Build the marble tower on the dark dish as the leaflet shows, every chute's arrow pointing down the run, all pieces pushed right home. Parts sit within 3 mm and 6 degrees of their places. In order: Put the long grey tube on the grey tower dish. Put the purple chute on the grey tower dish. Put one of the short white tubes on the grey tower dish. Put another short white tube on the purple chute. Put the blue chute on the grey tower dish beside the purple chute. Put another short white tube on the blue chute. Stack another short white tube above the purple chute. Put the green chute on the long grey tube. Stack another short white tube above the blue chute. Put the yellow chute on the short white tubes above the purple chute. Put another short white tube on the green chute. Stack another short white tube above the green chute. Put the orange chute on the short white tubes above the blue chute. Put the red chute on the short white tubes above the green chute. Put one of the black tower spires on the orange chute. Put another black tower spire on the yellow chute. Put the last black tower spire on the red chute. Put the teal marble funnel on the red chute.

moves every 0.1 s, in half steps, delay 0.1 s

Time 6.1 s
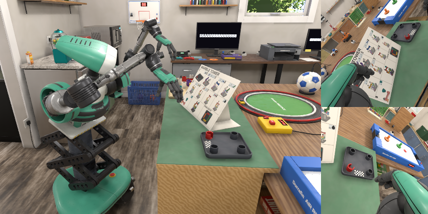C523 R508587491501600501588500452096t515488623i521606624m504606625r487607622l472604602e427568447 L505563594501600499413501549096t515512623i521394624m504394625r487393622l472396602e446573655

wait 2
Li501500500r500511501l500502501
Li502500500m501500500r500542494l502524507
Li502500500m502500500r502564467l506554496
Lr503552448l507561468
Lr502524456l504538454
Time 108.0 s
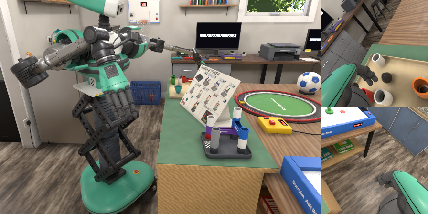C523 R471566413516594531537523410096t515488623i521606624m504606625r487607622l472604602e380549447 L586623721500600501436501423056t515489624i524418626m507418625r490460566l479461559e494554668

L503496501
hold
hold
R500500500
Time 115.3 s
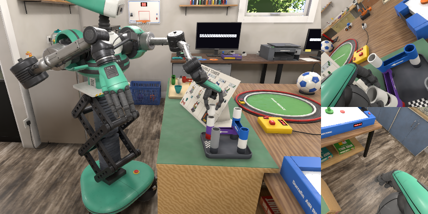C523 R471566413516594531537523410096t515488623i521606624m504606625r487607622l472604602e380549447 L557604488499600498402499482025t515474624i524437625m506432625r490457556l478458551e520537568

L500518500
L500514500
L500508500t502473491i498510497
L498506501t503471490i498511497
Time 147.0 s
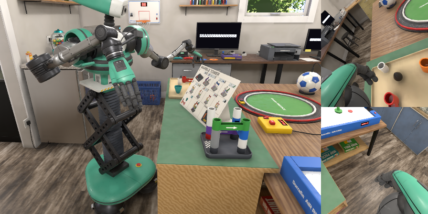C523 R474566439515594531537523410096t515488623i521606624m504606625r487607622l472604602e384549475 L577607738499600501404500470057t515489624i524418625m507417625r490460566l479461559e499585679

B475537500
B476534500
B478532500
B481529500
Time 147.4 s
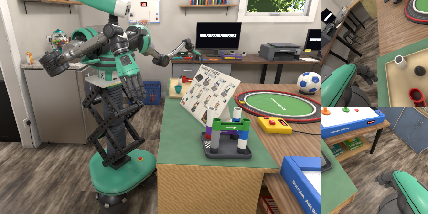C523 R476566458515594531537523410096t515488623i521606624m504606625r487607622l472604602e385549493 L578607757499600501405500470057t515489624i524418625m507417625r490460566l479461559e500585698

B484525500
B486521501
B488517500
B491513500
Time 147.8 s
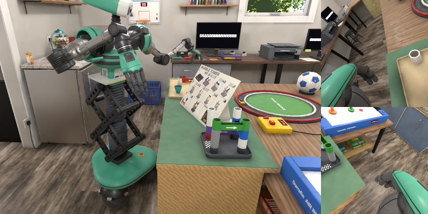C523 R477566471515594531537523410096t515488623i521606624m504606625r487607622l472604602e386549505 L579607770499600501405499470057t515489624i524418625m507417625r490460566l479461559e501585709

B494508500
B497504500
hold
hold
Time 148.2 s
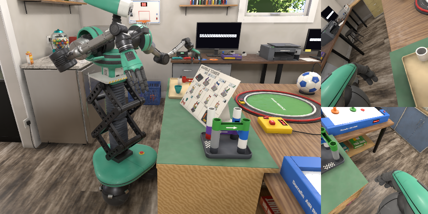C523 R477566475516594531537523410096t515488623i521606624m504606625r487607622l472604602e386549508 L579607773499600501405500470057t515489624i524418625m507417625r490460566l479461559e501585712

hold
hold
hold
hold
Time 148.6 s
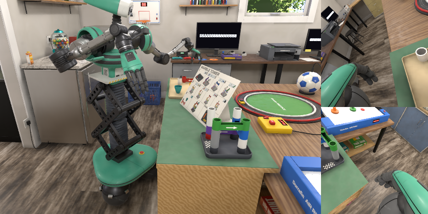C523 R477566474515594531537523410096t515488623i521606624m504606625r487607622l472604602e386549508 L580607773499600501405500470057t515489624i524418625m507417625r490460566l479461559e501585712

hold
L508492490m499501500
L520486480500498500500
L538494463
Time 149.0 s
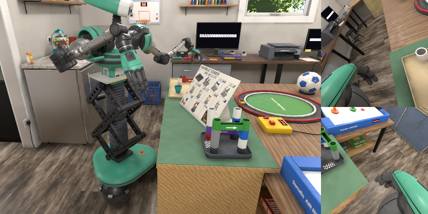C523 R477566474515594531537523410096t515488623i521606624m504606625r487607622l472604602e386549508 L581606772499600501405500470057t515489624i524418625m506417625r490460566l479461559e502585711

L551510447500496500500
L563526435500496500500
L570536428500496500500
L571544427499496498500
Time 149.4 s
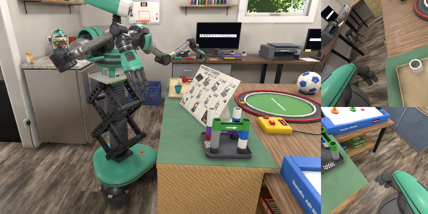C523 R477566474515594531537523410096t515488623i521606624m504606625r487607622l472604602e386549508 L593609760499600501405499468057t515489624i524418625m506418625r490460566l479461559e506586706

L568548429499496498500
L563548435499496498500
L554544443499496498500
L541534456
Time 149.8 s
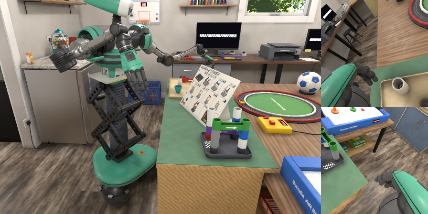C523 R477566474515594531537523410096t515488623i521606624m504606625r487607622l472604602e386549508 L607620745499600501406499465057t515489624i524418625m506418625r490460566l479461559e511586700

L528524470502498499500
L515512486
hold
hold
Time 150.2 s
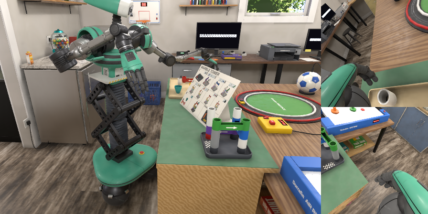C523 R477566474515594531537523410096t515488623i521606624m504606625r487607622l472604602e386549508 L612624739499600501407499464057t515489624i524418625m506418625r490460566l479461559e513585698

hold
L500530500t500497500i500503500m500502500
L500556500497500499500t500491500i500508500m500508500
L500554500t500488500i500512500m500512500
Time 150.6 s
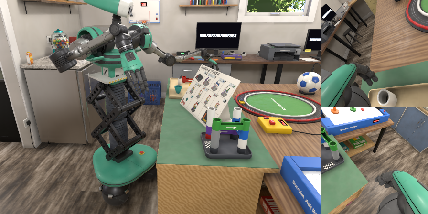C523 R477566474516594531537523410096t515488623i521606624m504606625r487607622l472604602e386549508 L612629739499600501407499464054t515488624i524419625m506419625r490460566l479461559e513586697

L500534500t500489500i500512500m500511500
L500518500t500490500i500511500m500511500
Lt500492500i500506500m500504500
Lt500501500i500501500m500499500
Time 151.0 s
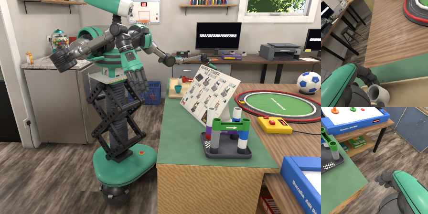C523 R477566474515594531537523410096t515488623i521606624m504606625r487607622l472604602e386549508 L612635739499600500407499464031t515477625i524432626m506432625r490460566l479461559e513586697

Lt501485496i499508497m500506497r500500498l500500499
Lt503470489i498516494m500514494r500500497l500500497
Lt504460483i497521492m499519492
Lr500500497
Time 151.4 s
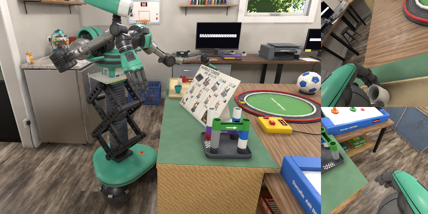C523 R477566474515594531537523410096t515488623i521606624m504606625r487607622l472604602e386549508 L612635739499600500407499464028t515475624i525433625m506432624r490460564l479461557e513586697

Lt505461483i496522493m499520492r500500497l501499498
L500498500l501499498
Lr500500497l501499498
Lt505462484l500500498
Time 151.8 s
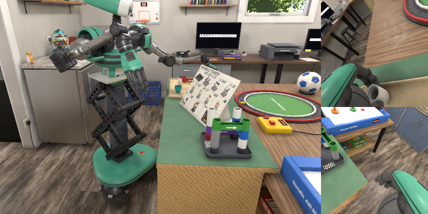C523 R477566474515594531537523410096t515488623i521606624m504606625r487607622l472604602e386549508 L612635739499600500407499464027t515474624i523433626m505432625r490460561l479460555e513586697

Lt504465486i498521493m500518493r500499497l500500498
Lt504467487i498519493m500517493l500500498
Lt504469488i498518494m501516494r500499498l500499498
L498488501t503472490i497516495m501514495r500499498
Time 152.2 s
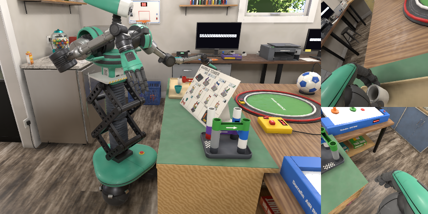C523 R477566474515594531537523410096t515488623i521606624m504606625r487607622l472604602e386549508 L612635739499600500407499464027t515475624i524433626m506432625r490459558l479459552e513586697

L498470501
L500450486500502500500t503473491i497515495r499499499l500499499
L500432460500506500500r499498499
L498426432500508500500t504472490i498516495
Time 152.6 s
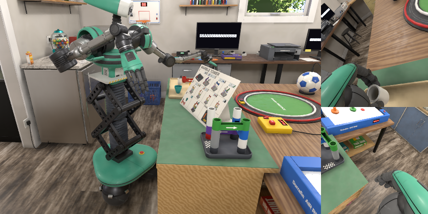C523 R477566474515594531537523410096t515488623i521606624m504606625r487607622l472604602e386549508 L612625735500600500406500465028t515475624i524433626m507432625r490458556l478458551e512587696

L497428408500512500500t504470490
L497432394498514501500t504469489i498517495m499515494
L498434391498514501500t504466487i497519494m499517493
L497436390498514501500i497518494
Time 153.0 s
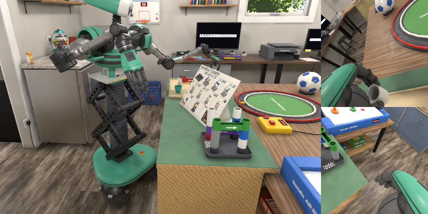C523 R477566474515594531537523410096t515488623i521606624m504606625r487607622l472604602e386549508 L612610714500600501403500474027t515475624i525434626m506432625r490457556l478458551e512591691

L497438387498514501500t504467488
L497440387498516501500
L499442386498516501500t504468488i497517494m499516494
L499442386498514501500e525488455
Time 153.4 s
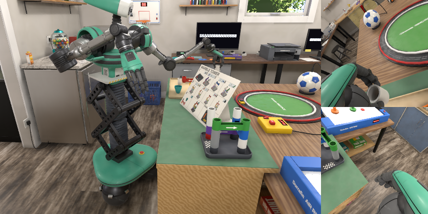C523 R477566474515594531537523410096t515488623i521606624m504606625r487607622l472604602e386549508 L612597689500600500401500485027t515475624i524434626m506432625r490457556l478458551e515590684

L499444386498514501500t504469489m499515494
L498446384500516500500
L496444385500516500500
L496446385498514501500
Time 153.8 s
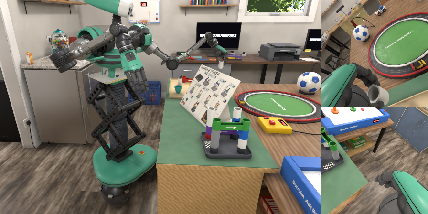C523 R477566474515594531537523410096t515488623i521606624m504606625r487607622l472604602e386549507 L611585664500600501400500496027t515475624i524434626m506433625r490457556l478458551e521586673

L497448387498514501500
L498450384498516501500
L498450384499516498500
L497450382499516498500
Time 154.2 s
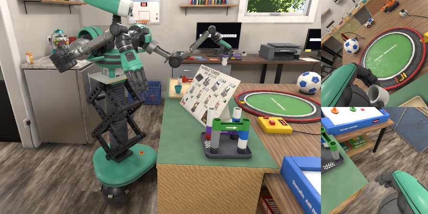C523 R477566474515594531537523410096t515488623i521606624m504606625r487607622l472604602e386549507 L611574638499600500400499507027t515475624i524434626m506433625r490457556l478458551e526578661

L497450382500514500500
L497452387500514500500
L498456391497514499500
L498460406497512499500
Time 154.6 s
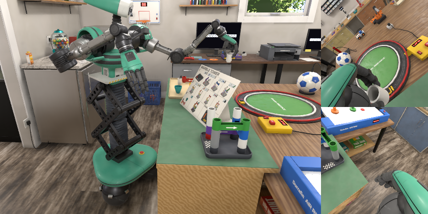C523 R477566474515594531537523410096t515488623i521606624m504606625r487607622l472604602e386549507 L610565613499600500402499518027t515475624i524434626m506433625r490457556l478458551e529567648

L497468426499510498500
L498480453499506498500
L500492481
L501498497
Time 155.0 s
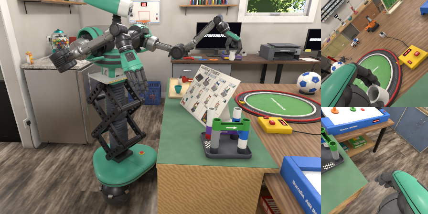C523 R477566474515594531537523410096t515488623i521606624m504606625r487607622l472604602e386549507 L610560601499600500403499523027t515475624i524434626m506433625r490457556l478458551e529561642

hold
hold
B501498500
B505493500
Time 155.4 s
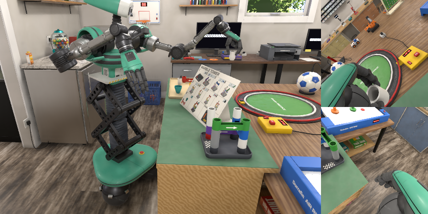C523 R477566474515594531537523410096t515488623i521606624m504606625r487607622l472604602e386549507 L610560601499600500403499523027t515475624i524434626m506433625r490457556l478458551e529561642

B511485500
B516477500
B521469500
B526462501
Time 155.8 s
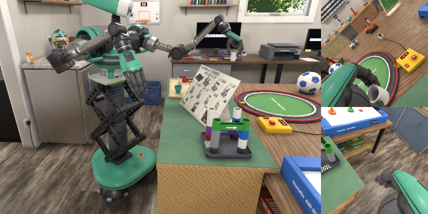C523 R476566463515594531537523410096t515488623i521606624m504606625r487607622l472604602e385549496 L610560590499600499403499523027t515475624i524434626m506433625r490457556l478458551e528561630

B530457501
B532453500
B535450500
B536448501
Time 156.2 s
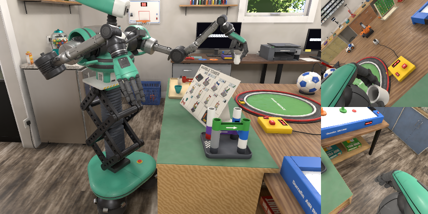C523 R475566438515594531537523410096t515488623i521606624m504606625r487607622l472604602e384549471 L608560565499600500403499523027t515475624i524434626m506433625r490457556l478458551e527561606

B537447501
B536447500
B535449500
B533452501
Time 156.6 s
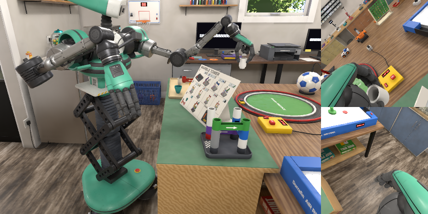C523 R474566410515594531537524410096t515488623i521606624m504606625r487607622l472604602e383549443 L606560537499600500403499523027t515475624i524434626m506433625r490457556l478458551e525561578

B530457501
L501500504 B526462500
B522469500
B516476500
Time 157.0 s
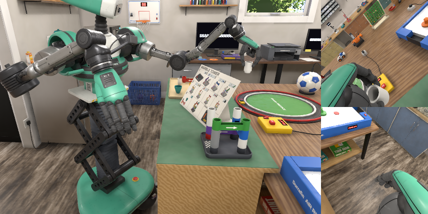C523 R473566389515594531538524410096t515488623i521606624m504606625r487607622l472604602e382549423 L605560517499600500403499523027t515475624i524434626m506433625r490457556l478458551e524561558

B511484500
B505492500
hold
hold
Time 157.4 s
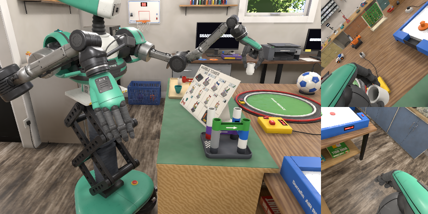C523 R472566384515594531538524410096t515488623i521606624m504606625r487607622l472604602e381549418 L605560512499600500403499523027t515475624i524434626m506433625r490457556l478458551e524561553

hold
hold
hold
hold
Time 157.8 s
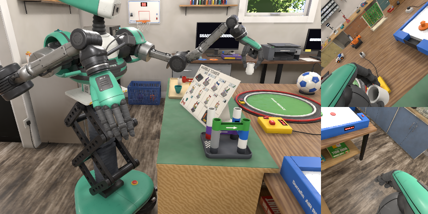C523 R472566385515594531538523410096t515488623i521606624m504606625r487607622l472604602e382549418 L605560512499600500403499523027t515475624i524434626m506433625r490457556l478458551e524561553

hold
hold
L499498498
L497492492
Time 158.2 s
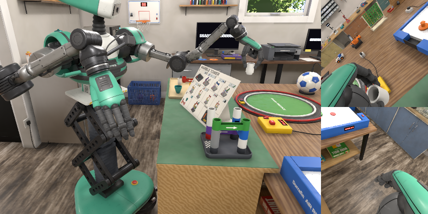C523 R472566385515594531538523410096t515488623i521606624m504606625r487607622l472604602e381549418 L605560512499600500403499523027t515475624i524434626m506433625r490457556l478458551e524561553

L495484482e504484499
L493474471500502500500e507472500
L490466463e506464498
L485462455500504500500e506458494
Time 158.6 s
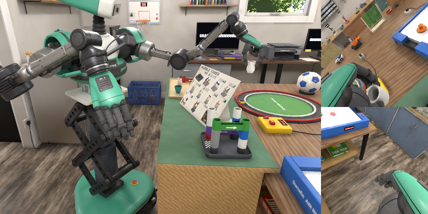C523 R472566385515594531538523410096t515488623i521606624m504606625r487607622l472604602e382549418 L604555506499600500403499524027t515475624i524434626m506433625r490457556l478458551e525555552

L479462447e504454492
L474464438500504500500e503452493
L469470434499504498500e503454493
L466478434497504499500e499460496
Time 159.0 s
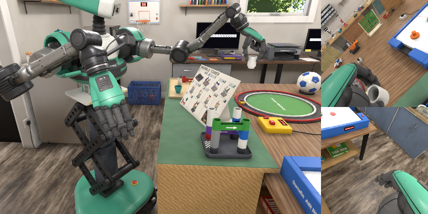C523 R472566385515594531538523410096t515488623i521606624m504606625r487607622l472604602e382550418 L598548493500600500404499526027t515475624i524434626m506433625r490457556l478458551e526545550

L464490438e501464497
L465508444e501474502
L468524452500498500500e503482508
L470538462500496500500e507488517
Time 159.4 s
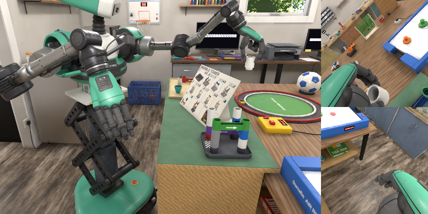C523 R472566385515594531538523410096t515488623i521606624m504606625r487607622l472604602e381549418 L591548480500600500404500527027t515475624i524434626m506433625r490457556l478458551e526539551

L477550477498494501500e510494527
L485556491498490501500e510494534
L489564505498488501500e511498536
L494564513498486501500e510494537
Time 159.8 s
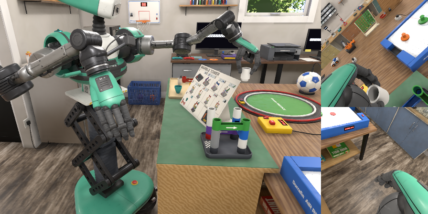C523 R472566385515594531538523410096t515488623i521606624m504606625r487607622l472604602e382549418 L587561477500600499402500520027t515475624i524434626m506433625r490457556l478458551e528538557

L498564523500484500500e509490535
L503560529500482500500e508490533
L505552530498484501500e506490532
L505546530501484502500e502490525
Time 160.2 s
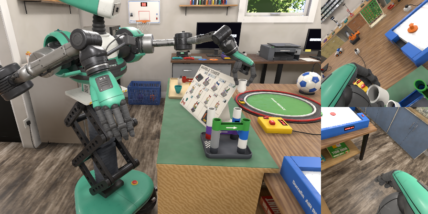C523 R472566385515594531538523410096t515488623i521606624m504606625r487607622l472604602e381550418 L587574483500600499400500507027t515475624i524434626m506433625r490457556l478458551e530536565

L505534526501486502500e501492516
L504524521500490500500e502494513
L501518516500494500500e502500511
L501508509e501496504
